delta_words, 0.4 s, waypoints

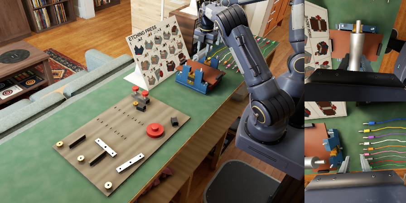R 392 596 1271, 0 100 1, 63 0 78, 31. L 273 593 1129, 0 100 0, 77 0 -63, 35. Base. Camera 773, 1 64 77, 100 -1 0

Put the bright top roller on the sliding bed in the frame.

R right 0 L right 1 down 46 near 1 tipaway 0 close 35 B500500500
